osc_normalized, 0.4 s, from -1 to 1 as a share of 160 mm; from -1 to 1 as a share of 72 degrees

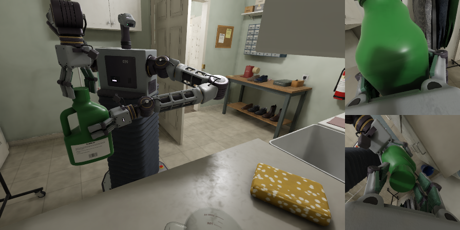R 578 132 1200, 0 -2 -100, 98 -21 1, 72. L 568 141 1057, 70 -68 -19, -70 -72 0, 91. Camera 1041 597 1364, -89 -25 -39, -28 96 3

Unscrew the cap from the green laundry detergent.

[-0.008, -0.009, -0.006, 0.014, -0.004, -0.001, -0.28, -0.002, 0.002, 0.000, 0.000, 0.000, 0.000, -0.46]
